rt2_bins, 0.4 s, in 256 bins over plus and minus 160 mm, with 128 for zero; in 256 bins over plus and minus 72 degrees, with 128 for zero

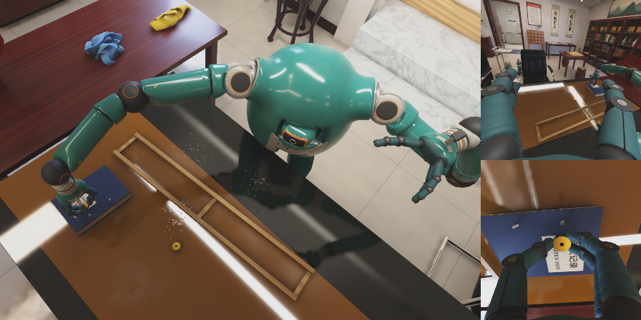R 450 -676 836, 0 1 -100, 79 -62 0, 19, tips 0 -18 145, 12 16 146, -12 19 146. L 390 173 1281, 58 -81 -7, -81 -58 6, 126, tips 0 75 145, 12 -74 147, -12 -74 147. Base. Camera 808 -193 1904, -51 1 -86, -14 99 9

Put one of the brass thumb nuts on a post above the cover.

0 134 135 127 128 128 128 248 128 128 128 128 128 128 128 129 128 128 128 128 128 128 128 0 128 128 128 128 128 128 128 128 128 128 128 128
